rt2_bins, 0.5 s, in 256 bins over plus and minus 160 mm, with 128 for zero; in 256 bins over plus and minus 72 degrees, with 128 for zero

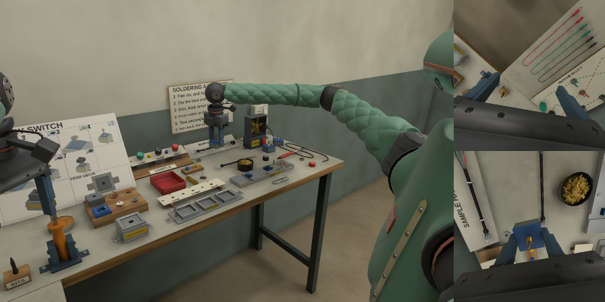R 747 -560 113, 0 0 -100, -89 45 0, 47. L 754 312 262, 0 0 -100, 0 100 0, 110. Base. Camera 324 563 535, 30 -88 -37, -95 -31 -1

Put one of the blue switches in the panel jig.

0 117 223 128 128 128 124 169 128 128 128 128 128 128 0 128 128 128
